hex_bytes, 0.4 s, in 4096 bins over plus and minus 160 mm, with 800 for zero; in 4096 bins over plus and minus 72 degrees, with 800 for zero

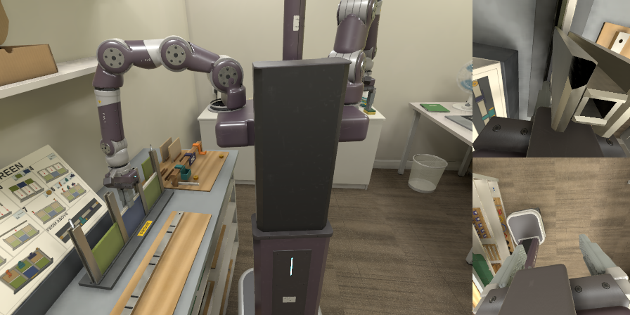R 501 350 1075, 0 100 0, 100 0 0, 94. L -416 551 734, -1 100 -9, 99 -1 -17, 8. Base. Camera 683, -2 47 88, 100 5 0

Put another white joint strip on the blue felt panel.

80380E80580080080000080D81783B800800800EC8800800800
